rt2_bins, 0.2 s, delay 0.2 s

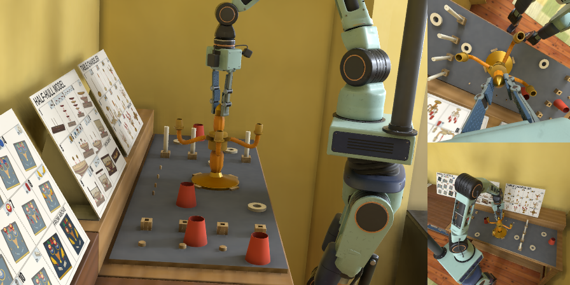R 439 12 1051, 0 -1 -100, -84 54 0, 29. Base. Camera 8 1759 1418, 24 -94 -26, -96 -26 6

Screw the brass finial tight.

0 128 128 128 129 127 46 220 128 128 128
